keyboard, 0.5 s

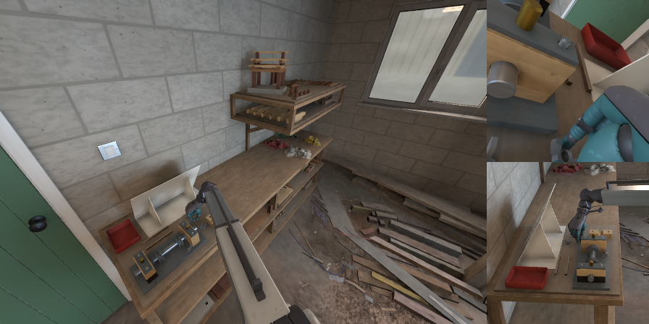R -297 848 709, -1 100 -1, -95 -1 -33, 0, tips 15 34 122, 16 63 122, 7 33 72, -8 29 66, -17 31 58. Base. Camera 1685, 0 53 85, 100 0 0

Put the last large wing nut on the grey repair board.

> f9 thumb 0 -6 3 index 0 5 2 middle 0 1 4 ring -1 1 2 little 0 0 2
